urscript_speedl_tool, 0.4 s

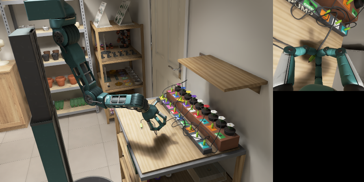R 107 707 1021, 61 79 -5, 14 -17 -98, 3, tips 0 -15 136, 3 2 136, -9 5 135. Base. Camera 808, -2 43 90, 100 5 0

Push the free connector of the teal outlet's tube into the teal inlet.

speedl(in_tool([0.031, -0.001, 0.037, -0.06, 0.22, 0.00]), a=5)
rq_move(255)
set_thumb([0.000, -0.002, 0.000])
set_index([0.000, 0.000, 0.001])
set_middle([-0.002, 0.002, 0.000])
set_base([0.000, 0.000, 0.000])
